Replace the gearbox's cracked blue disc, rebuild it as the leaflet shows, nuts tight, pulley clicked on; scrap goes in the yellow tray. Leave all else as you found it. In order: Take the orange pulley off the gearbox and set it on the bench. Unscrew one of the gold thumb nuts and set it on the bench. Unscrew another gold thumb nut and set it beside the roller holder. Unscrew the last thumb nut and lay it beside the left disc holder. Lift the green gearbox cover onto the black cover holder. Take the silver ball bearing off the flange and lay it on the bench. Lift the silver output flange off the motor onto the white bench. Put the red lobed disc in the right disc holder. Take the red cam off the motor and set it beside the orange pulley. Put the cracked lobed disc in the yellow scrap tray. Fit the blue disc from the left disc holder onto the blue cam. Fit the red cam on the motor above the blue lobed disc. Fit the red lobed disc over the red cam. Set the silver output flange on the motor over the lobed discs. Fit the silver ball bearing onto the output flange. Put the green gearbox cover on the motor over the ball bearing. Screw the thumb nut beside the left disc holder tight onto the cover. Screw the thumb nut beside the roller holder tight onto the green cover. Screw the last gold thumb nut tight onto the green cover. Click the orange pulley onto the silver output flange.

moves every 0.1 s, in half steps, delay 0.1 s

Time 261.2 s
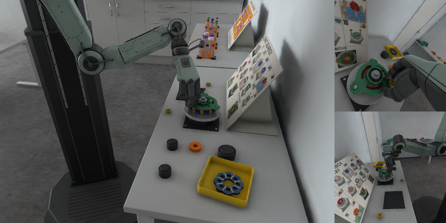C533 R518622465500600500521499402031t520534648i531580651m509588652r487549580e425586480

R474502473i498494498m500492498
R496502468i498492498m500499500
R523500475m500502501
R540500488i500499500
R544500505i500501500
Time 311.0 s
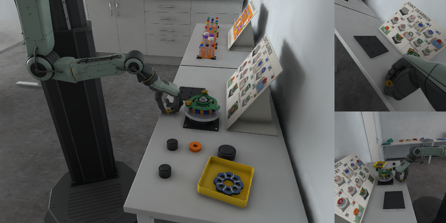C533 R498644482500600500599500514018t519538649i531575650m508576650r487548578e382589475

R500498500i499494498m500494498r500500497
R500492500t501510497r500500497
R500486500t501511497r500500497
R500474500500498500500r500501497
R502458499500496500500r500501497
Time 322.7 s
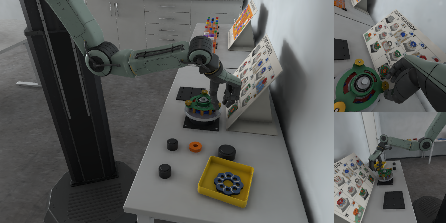C533 R548622456500600500589500545032t514528649i531578650m508579650r487548580e442579462

R465502518t508509499
R468502494t503505500
R481500468t500501500
R499500454t499499500
R516502454
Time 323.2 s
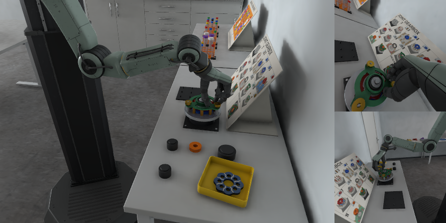C533 R540622459501600500589499546029t521534649i531580650m509585651r487548580e435582464

R525502467m499489497
R516500494m499492498
R505498522i498493499m500498500
R497498526i499494499m500501500
Ri500497500m500502501
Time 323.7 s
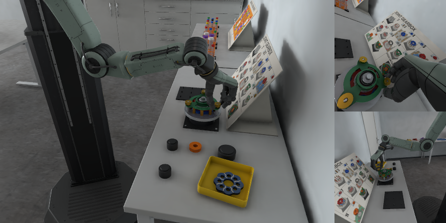C533 R544622455500600500589500545027t520533648i531581650m508577649r487548580e439580462

Ri500501500
hold
hold
R500500500
R508500494
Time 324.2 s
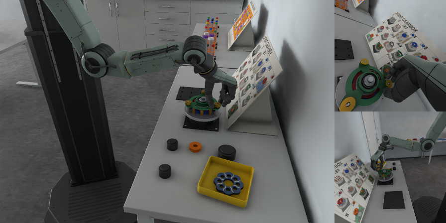C533 R544622456500600500589500545027t520533648i530580650m508579650r487548580e438580462

R523500481
R525502490
R512502518
R493500537
R473500543
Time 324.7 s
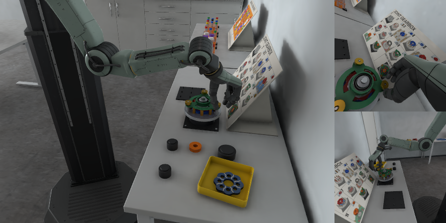C533 R548622456500600500589500545031t517529649i530580650m508579650r487548580e442579462

R464500530t507507500
R466500504t505508499
R476502480t501502500
R489502462
R506502454t499499500m500497499
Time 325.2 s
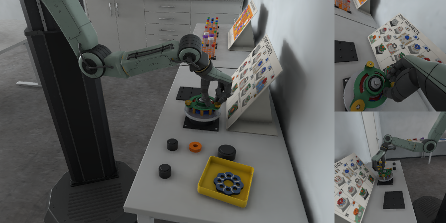C533 R541622460501600500589499546028t521534648i530580650m508582651r487548580e435582464

R521502458t499499500m500491497
R530502472m500490497
R534500494i499493499m500496499
R524500519i499494499m500501500
R511498538i500498500m500502501
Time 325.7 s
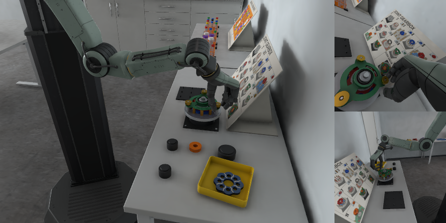C533 R547622452500600500589500546027t520533649i531580650m508577649r487548580e441579460

R491500543i500501500
R473500541
R466500528t508508500i500501500
R466500504t506508499
R474502479t501502500
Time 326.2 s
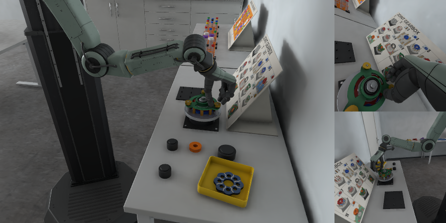C533 R543622461500600500589500545029t519531649i531580650m508580650r487548580e437581464

R489502460
R507502454t498498500
R521502458t499499500m499491497
R530502472m499490497
R535500492i499493499
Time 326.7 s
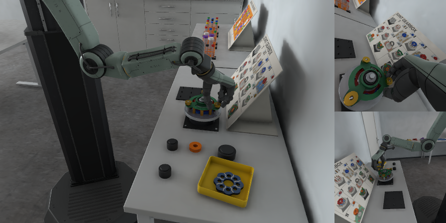C533 R543622454500600501589499546032t520533649i532585651m508582650r487548580e438581461

R527500517i499494499m500500501
R511498538i500498500m500502501
R491500543i500501500
R473500541
R464500528t508508500
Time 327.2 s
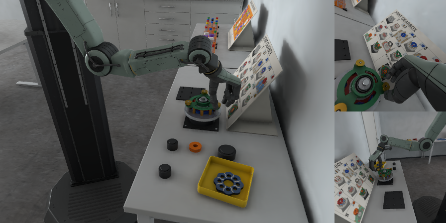C533 R547622457500600500589500545034t513526649i531579650m508579650r487548580e441579462

R466500506t506508499
R476500480t501502500
R489502460
R507502454t499498500
R523502458t499499500m499491497
